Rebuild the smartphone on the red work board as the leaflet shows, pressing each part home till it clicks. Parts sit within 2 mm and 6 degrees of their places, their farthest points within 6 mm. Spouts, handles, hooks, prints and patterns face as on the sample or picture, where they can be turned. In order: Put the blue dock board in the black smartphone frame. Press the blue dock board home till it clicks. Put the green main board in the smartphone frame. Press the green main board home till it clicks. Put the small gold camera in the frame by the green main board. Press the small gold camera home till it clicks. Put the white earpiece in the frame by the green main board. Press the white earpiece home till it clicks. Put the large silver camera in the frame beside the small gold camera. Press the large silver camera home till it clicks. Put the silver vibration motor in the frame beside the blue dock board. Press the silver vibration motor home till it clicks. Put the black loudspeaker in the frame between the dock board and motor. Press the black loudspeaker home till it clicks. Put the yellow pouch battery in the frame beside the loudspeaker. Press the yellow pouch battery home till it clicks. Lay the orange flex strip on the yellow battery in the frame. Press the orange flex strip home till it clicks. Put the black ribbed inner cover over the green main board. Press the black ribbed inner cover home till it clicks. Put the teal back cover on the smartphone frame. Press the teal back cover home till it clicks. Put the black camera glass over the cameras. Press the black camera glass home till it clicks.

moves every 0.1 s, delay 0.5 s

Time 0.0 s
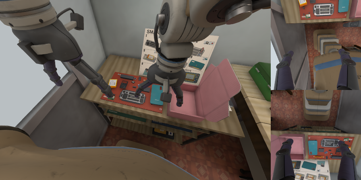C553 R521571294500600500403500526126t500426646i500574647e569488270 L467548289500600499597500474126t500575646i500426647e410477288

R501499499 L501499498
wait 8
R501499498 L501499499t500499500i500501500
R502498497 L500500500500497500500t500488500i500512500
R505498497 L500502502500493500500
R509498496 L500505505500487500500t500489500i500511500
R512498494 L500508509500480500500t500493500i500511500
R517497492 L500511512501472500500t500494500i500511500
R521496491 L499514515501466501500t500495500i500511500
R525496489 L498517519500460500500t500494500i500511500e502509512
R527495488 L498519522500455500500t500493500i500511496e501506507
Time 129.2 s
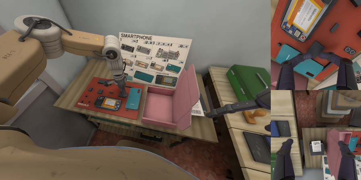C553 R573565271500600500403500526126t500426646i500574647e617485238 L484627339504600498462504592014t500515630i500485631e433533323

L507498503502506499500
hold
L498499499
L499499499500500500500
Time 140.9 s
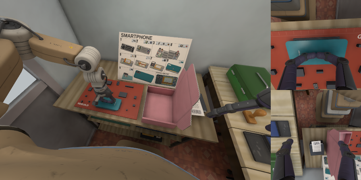C553 R573565272500600500403500526126t500426646i500574647e617485238 L460629323500600500403500523000t500508630i500494631e413533321

hold
L498506499t500494500i500510497
L498501499t500502502i500500501
L498495499t500511503i500489503
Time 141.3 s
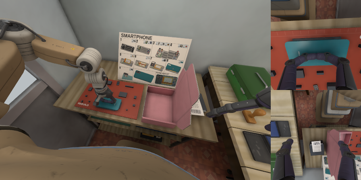C553 R573565272500600500403500526126t500426646i500574647e617486239 L460631324500600501403500523000t500507626i500495626e414534321

L498490501t500514504i500485504
L501488507i500487503
L505489516t500505501e506491502
L509494531499500500500e517493503
L512498543498500501500
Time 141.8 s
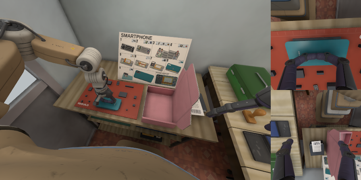C553 R574565272500600500403500526126t500426646i500574647e617485238 L460630323500600500403500523000t500507627i500495627e414533321

L515498552498500501500
L515498554498500500500
L514499553499499500500
L513499548499499501500e559508498
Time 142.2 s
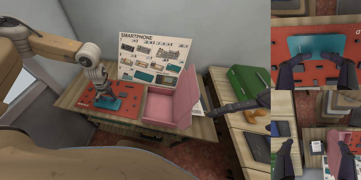C553 R573564272500600500403500526126t500426646i500574647e617485238 L461626327500600500403500523022t500520630i500482631e415531321

L510498535e554509496
L508496524
L503498512
L500499503
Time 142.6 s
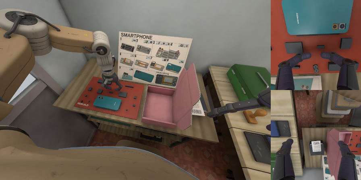C553 R573564271500600500403500526126t500426646i500574647e617485237 L467626347499600496403500523024t500521630i500481631e428530323

hold
hold
hold
hold
